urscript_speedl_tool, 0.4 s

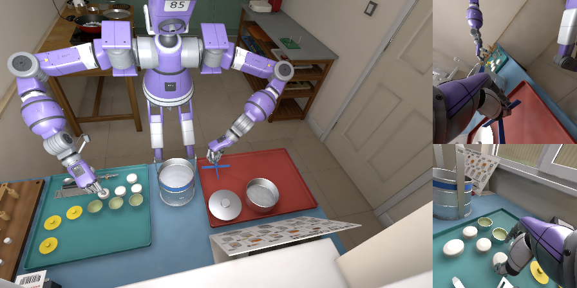R -379 810 481, 27 96 9, 54 -7 -84, 33, tips 15 14 124, 15 80 125, 6 43 75, -10 40 66. L 73 807 648, -2 96 -27, 97 8 23, 0, tips 15 -38 125, 24 -50 126, 7 -53 125, -10 -41 57. Base. Camera 879, 7 73 68, 99 -10 0

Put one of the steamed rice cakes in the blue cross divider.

speedl(in_tool([0.000, 0.000, 0.000, 0.00, 0.00, 0.00]), a=5) # right
rq_move(167) # right
set_thumb([0.000, 0.000, 0.000]) # right
set_index([0.000, 0.000, 0.000]) # right
set_middle([0.000, 0.000, 0.000]) # right
set_ring([0.000, 0.000, 0.000]) # right
speedl(in_tool([-0.090, -0.107, -0.200, 0.02, 0.00, 0.01]), a=5) # left
rq_move(255) # left
set_thumb([0.000, 0.000, 0.000]) # left
set_index([0.000, 0.000, 0.000]) # left
set_middle([0.000, 0.000, 0.000]) # left
set_ring([0.000, 0.000, 0.000]) # left
set_base([0.000, 0.000, 0.000])
